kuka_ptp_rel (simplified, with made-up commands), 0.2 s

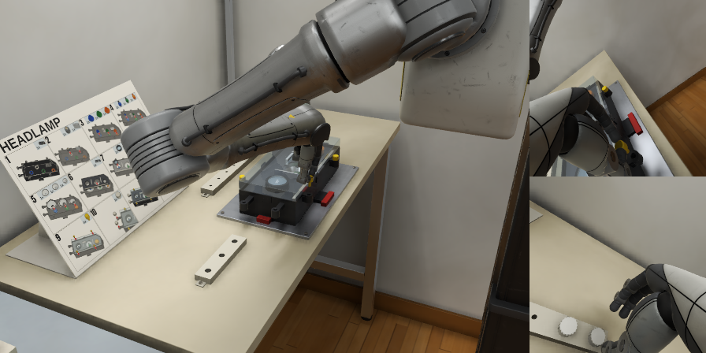R joints 27 59 -57 101 19 -55 76, 624 -380 83, -1 0 -100, 98 -21 -1, 40, tips 14 23 134, 26 79 136, 7 79 135, -11 43 71. L joints 54 25 -94 120 32 -49 28, 351 -124 112, 0 0 -100, -1 100 0, 2, tips 18 -38 122, 19 -65 123, 7 -48 68, -11 -47 60. Torso joints 890. Base. Camera -32 906 694, 38 -80 -47, -90 -43 -1

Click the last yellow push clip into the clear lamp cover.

L: PTP_REL {A1 -0.67, A2 -0.24, A3 -0.31, A4 -1.09, A5 -0.41, A6 0.69, A7 -0.53}
L: GRIP(0.0)
